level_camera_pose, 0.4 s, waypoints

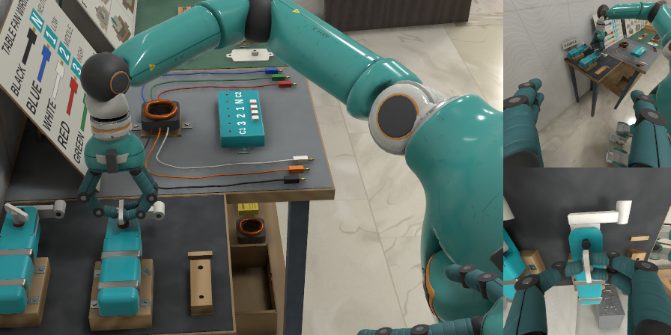R -201 819 965, 3 99 -17, 100 -2 7, 7, tips 0 -13 129, 12 10 130, -12 11 130. L 166 579 544, -67 46 59, 68 5 73, 126, tips 0 75 145, 12 -74 147, -12 -74 147. Base. Camera 907, 0 60 80, 100 0 0
R450705491503599483600498507007t500500500i500500500m500500500 L541645386433546559568505573126t500500500i500500500m500500500 B500500500

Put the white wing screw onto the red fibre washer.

R451704491502599486600499506017t500494500i500506500m500506500
